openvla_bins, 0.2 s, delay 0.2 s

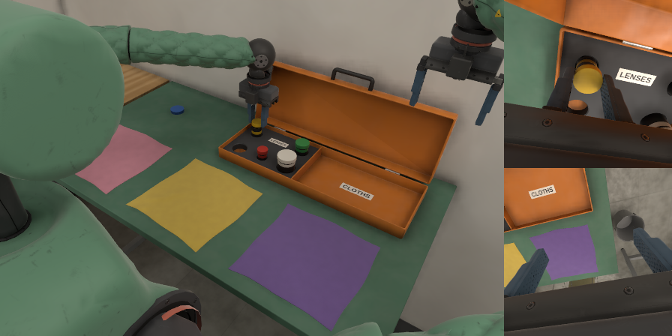R 369 -114 745, -1 78 63, 82 37 -44, 110. L 17 -145 1203, -1 78 63, 82 37 -44, 35. Camera 714, 1 -78 -63

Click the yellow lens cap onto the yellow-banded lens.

128 128 128 128 128 128 255 127 129 129 128 128 128 58
